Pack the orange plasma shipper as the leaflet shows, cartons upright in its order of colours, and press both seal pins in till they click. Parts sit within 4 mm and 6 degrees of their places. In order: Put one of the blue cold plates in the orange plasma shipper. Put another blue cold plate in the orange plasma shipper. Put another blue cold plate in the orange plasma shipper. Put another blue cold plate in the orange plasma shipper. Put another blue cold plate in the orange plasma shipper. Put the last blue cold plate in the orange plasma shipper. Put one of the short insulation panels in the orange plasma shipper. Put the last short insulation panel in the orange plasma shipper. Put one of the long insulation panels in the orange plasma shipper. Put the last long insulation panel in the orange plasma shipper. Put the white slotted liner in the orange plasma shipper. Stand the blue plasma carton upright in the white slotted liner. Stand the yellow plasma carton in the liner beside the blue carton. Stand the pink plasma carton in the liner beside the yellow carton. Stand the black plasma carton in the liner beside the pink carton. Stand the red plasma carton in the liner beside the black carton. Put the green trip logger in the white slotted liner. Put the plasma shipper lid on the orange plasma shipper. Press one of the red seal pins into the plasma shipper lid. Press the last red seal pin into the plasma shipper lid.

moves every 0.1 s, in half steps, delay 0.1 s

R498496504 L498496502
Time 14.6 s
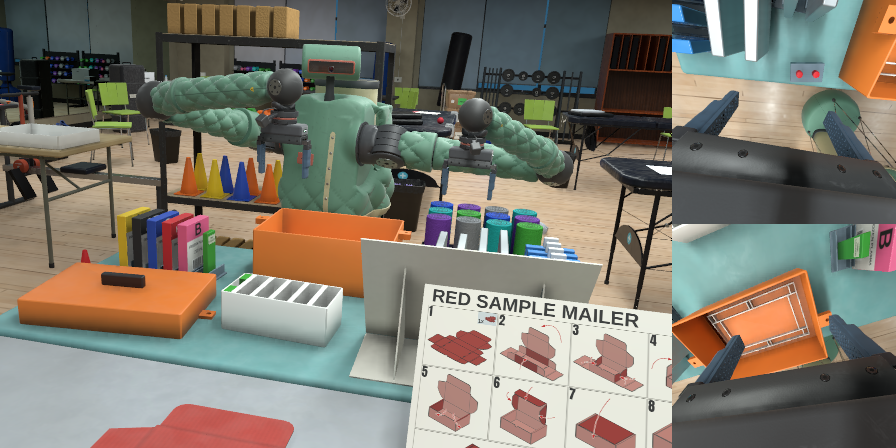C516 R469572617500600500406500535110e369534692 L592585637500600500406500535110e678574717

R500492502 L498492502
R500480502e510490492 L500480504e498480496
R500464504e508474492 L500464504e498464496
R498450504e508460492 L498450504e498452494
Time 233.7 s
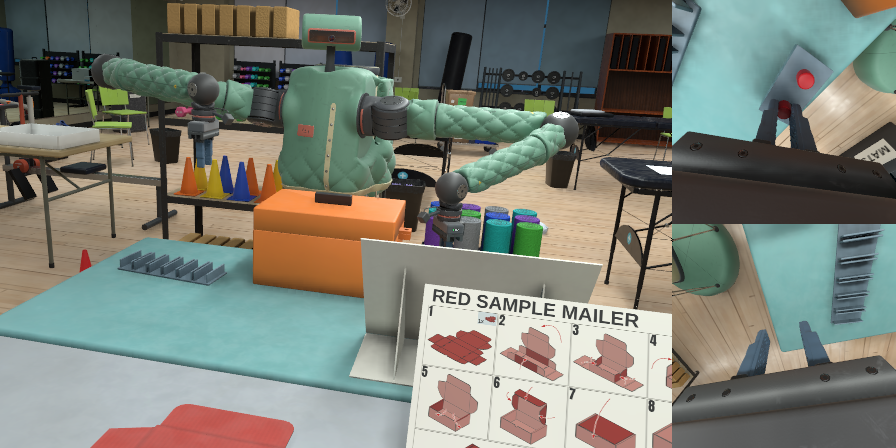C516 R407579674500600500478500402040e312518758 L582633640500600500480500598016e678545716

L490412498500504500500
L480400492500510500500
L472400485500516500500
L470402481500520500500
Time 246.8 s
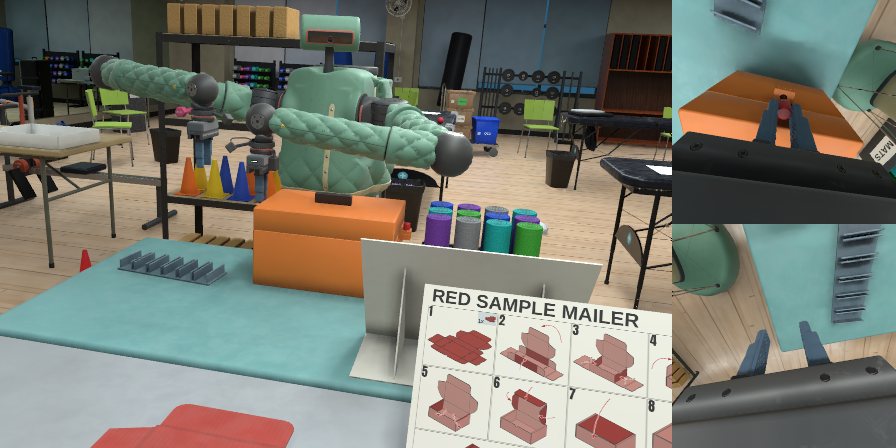C516 R406579674500600500478500402040e312518758 L452595640500600500522500598016e577554629

hold
hold
L502500500
L502502500498502500500
L504506502
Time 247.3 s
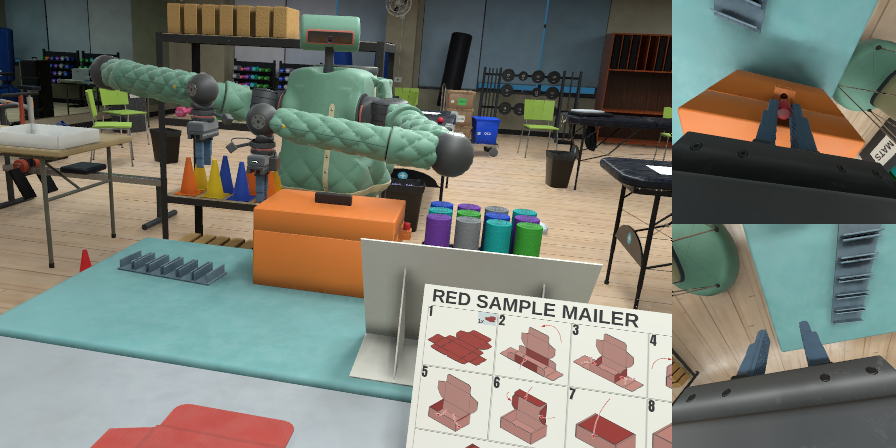C516 R406579675500600500478500402040e312518758 L453595640500600500522500598016e578554629

L504508502
L502508502
L502508502
L502508502
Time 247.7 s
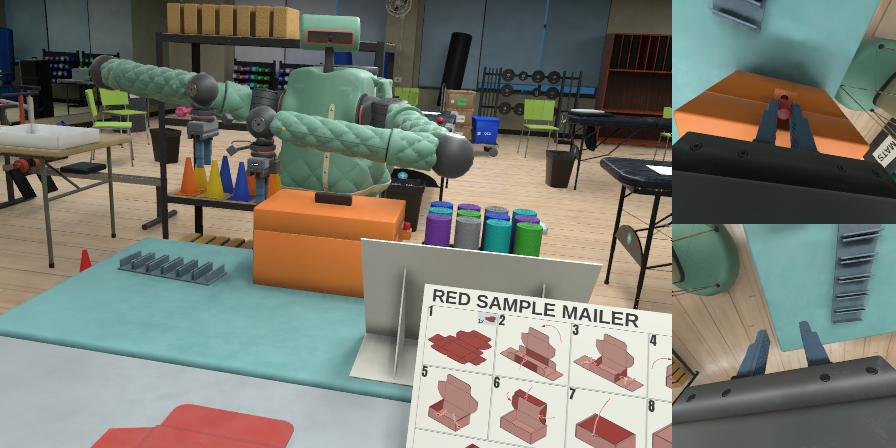C516 R406579675500600500478500402040e312518758 L453598640500600499523500597016e578555629

L502508500
L502506500
L502506502
L504510500
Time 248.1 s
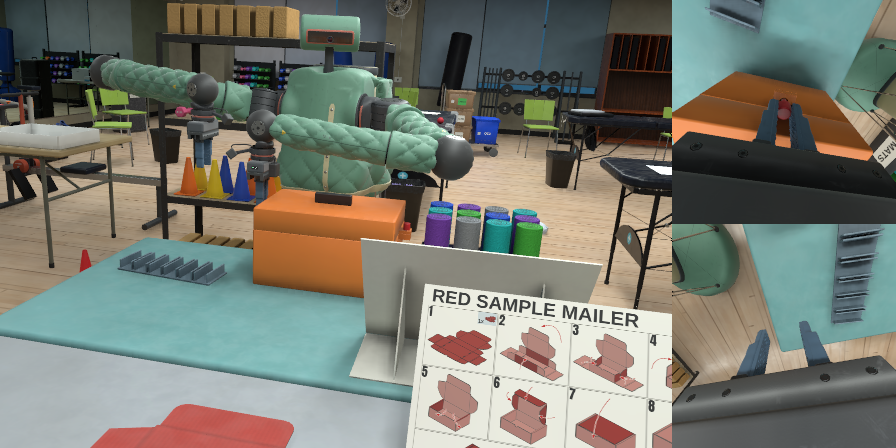C516 R406579675500600500478500402040e312518758 L453600640500600500523500597016e578556629

L504512500
L504514500
L504510500
L504512500
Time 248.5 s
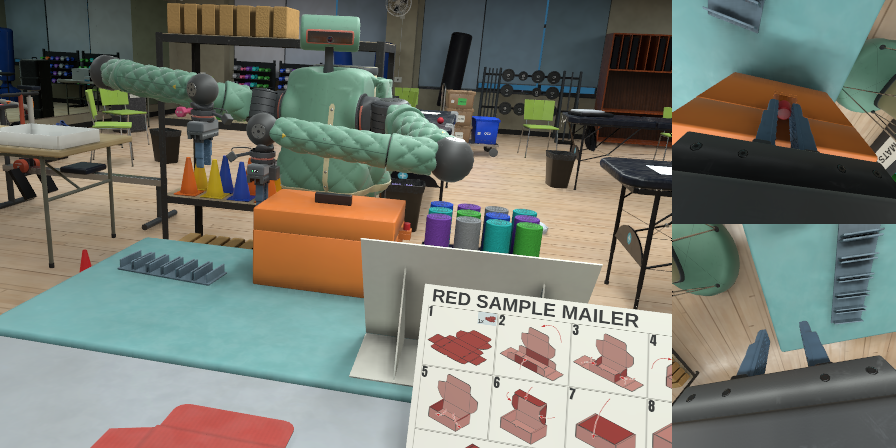C516 R406579675500600500478500402040e312518758 L453602640500600500523500597016e578558629

L504512500
L504512500
hold
hold
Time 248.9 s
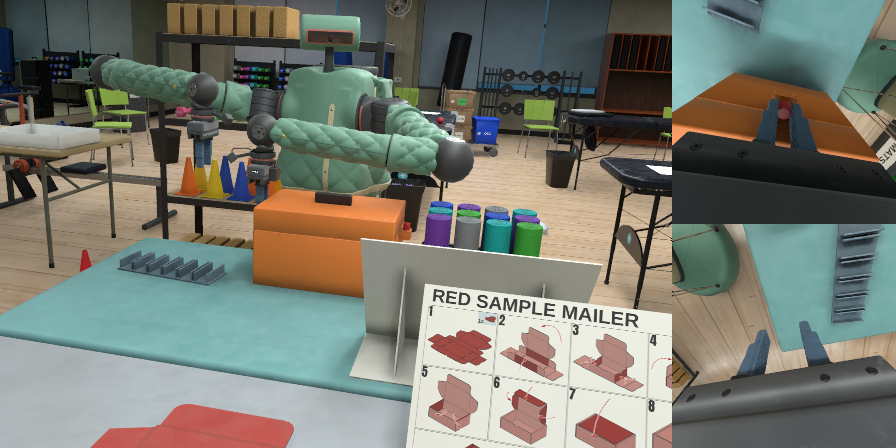C516 R406579675500600500478500402040e312518758 L453602640499600500523501597016e578558629

hold
hold
L504500500
L504498500500500498512
hold
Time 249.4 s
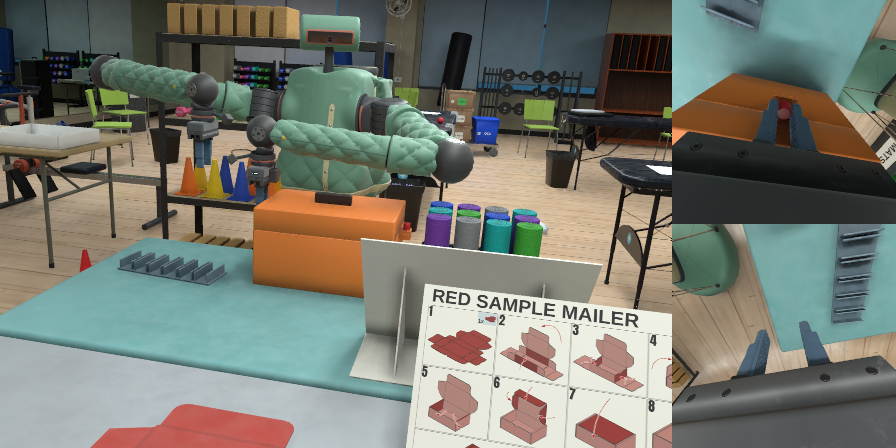C516 R406579675500600500478500402040e312518758 L453603640500600500523500597016e578558629

hold
hold
L502494502
L500480504
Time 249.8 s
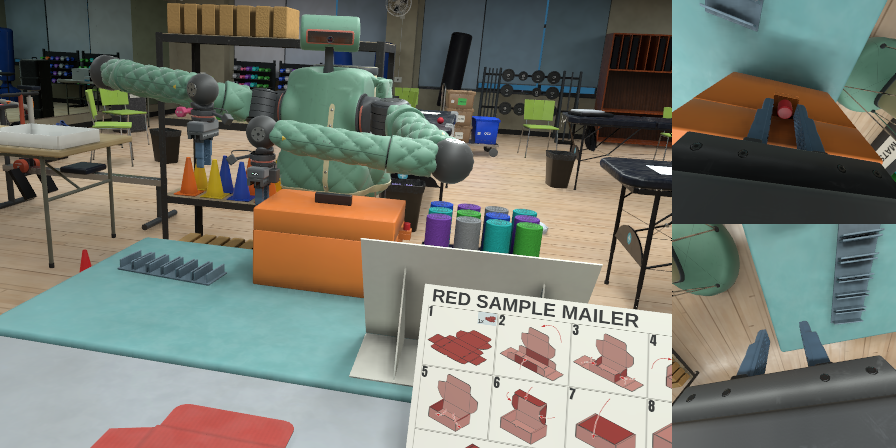C516 R406579674500600500478500402040e312518758 L453603640500600500523500597028e578558629

L500460502e492482498
L496430502e488466496
L488406504498500500532e478454492
L470404511500500500500e456454489
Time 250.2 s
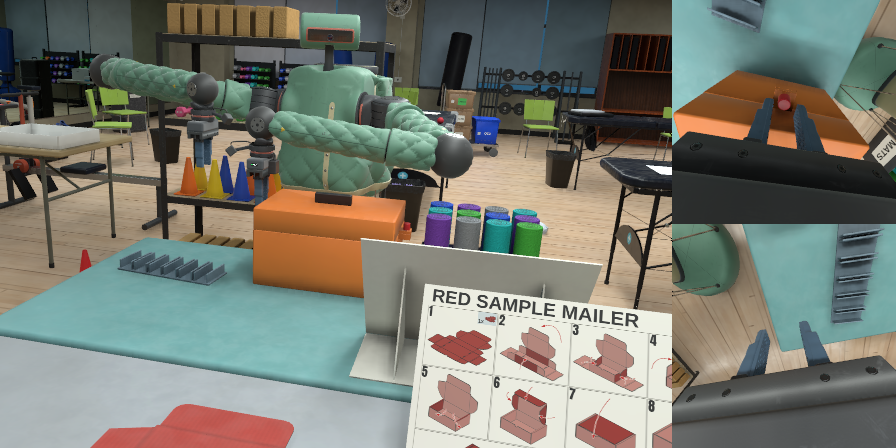C516 R406579674500600500478500402040e312518758 L452592640500600500523500597028e575550628

L450410515
L434426517
L432456519
L448480513
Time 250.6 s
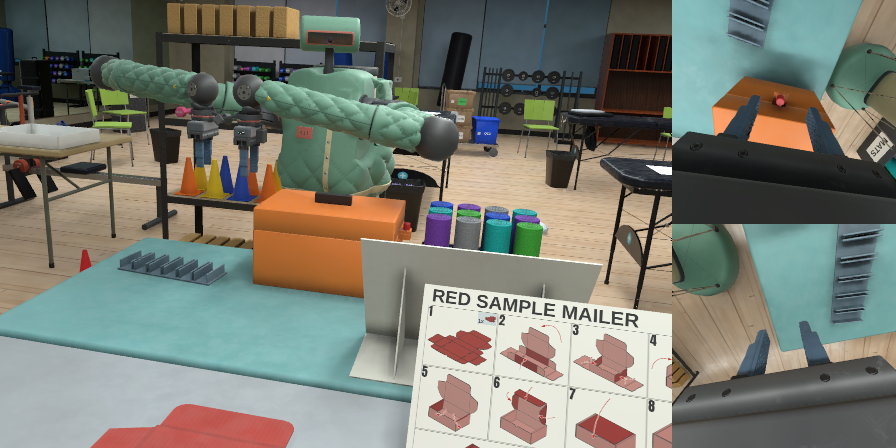C516 R406579674500600500478500402040e312518758 L442576643501600500523500597060e564543627

L468490509
L488496506
hold
hold
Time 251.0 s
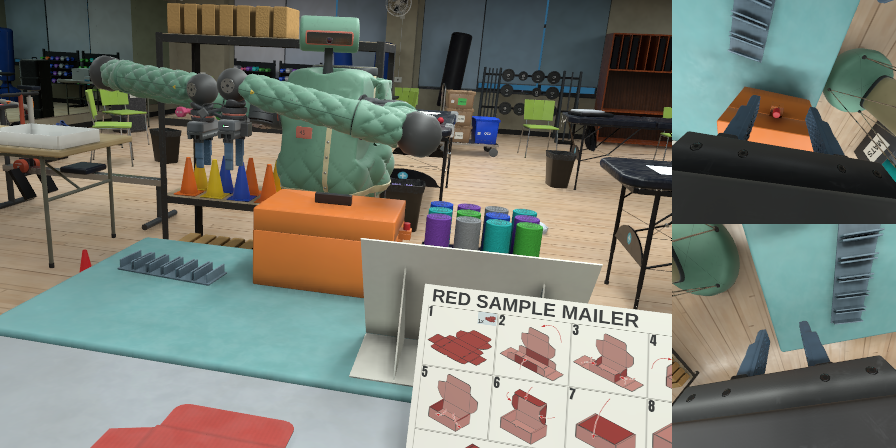C516 R407579674500600500478500402040e312518758 L433574645501600500523500597060e556541626

hold
hold
hold
hold
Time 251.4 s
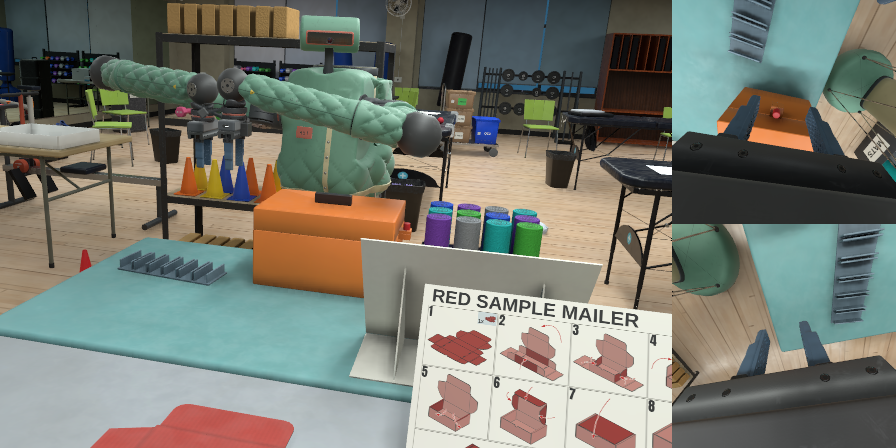C516 R406579675500600500478500402040e312518758 L433574645501600500523500597060e555542626

hold
hold
hold
hold
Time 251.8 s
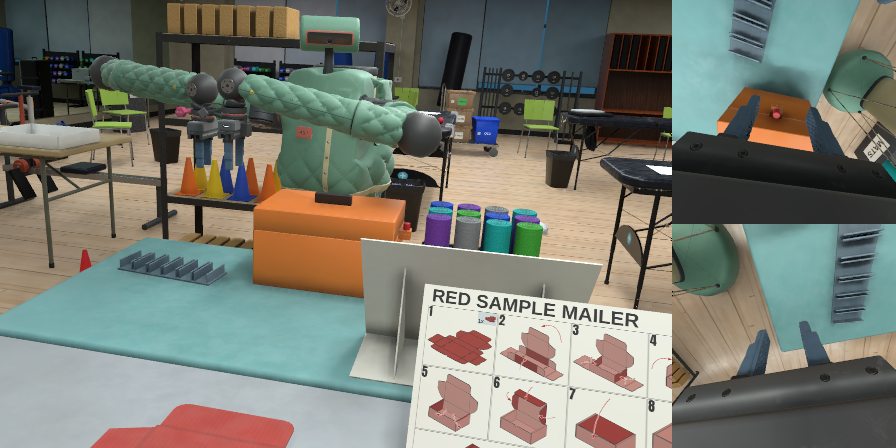C516 R406579675500600500478500402040e312518758 L433574645501600500523500597060e555542626

hold
hold
hold
hold
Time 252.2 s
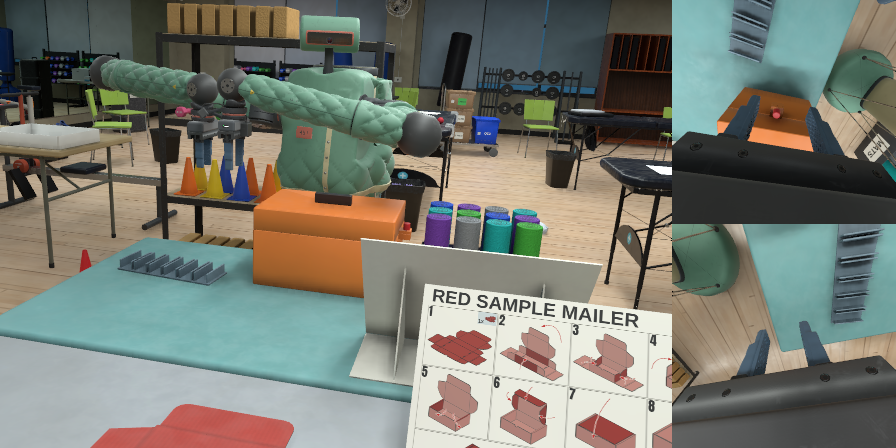C516 R406579675500600500478500402040e312518758 L433574645501600500523500597060e555542626

done
